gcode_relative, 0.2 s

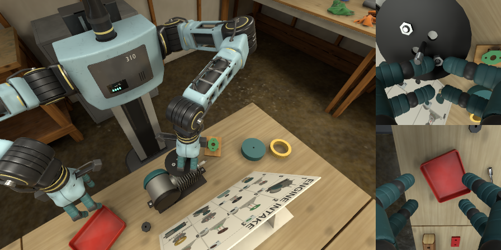R 411 -264 216, 0 0 -100, 100 0 0, 54, tips 18 -35 131, 19 35 131, -19 34 131, -19 -35 131. L 458 40 182, -1 0 -100, -74 67 1, 7, tips 19 12 109, 19 -11 109, -19 -11 109, -19 11 109. Base. Camera 706 -87 723, -54 28 -79, 54 84 -7

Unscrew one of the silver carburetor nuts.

T1 G91 G1 X0.0 Y0.0 Z0.0 A0.0 B0.0 C0.0 S53.9
T2 G91 G1 X0.9 Y-2.3 Z-0.4 A-0.3 B-0.1 C-7.2 S7.1
